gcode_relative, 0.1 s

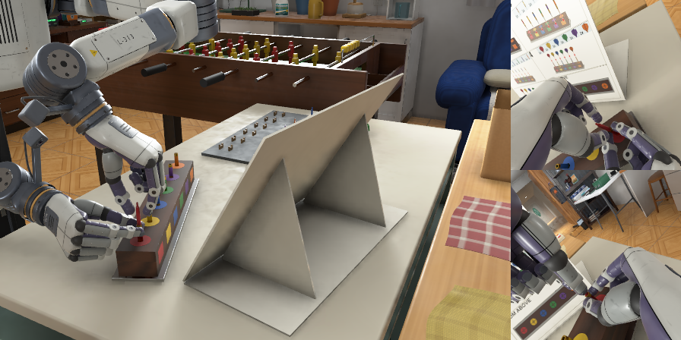R 547 -15 72, 62 74 -27, 77 -64 0, 0, tips 16 36 124, 16 54 126, 6 45 63, -10 43 56, -22 42 51. L 550 -6 109, 1 0 -100, -84 -55 -1, 4, tips 15 -33 125, 16 -61 125, 6 -44 74, -10 -40 66, -21 -39 60. Base. Camera 1098 -398 448, -58 71 -40, 78 63 0

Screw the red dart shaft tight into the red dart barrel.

T2 G91 G1 X0.1 Y-1.0 Z0.1 A0.0 B0.0 C0.0 S4.3
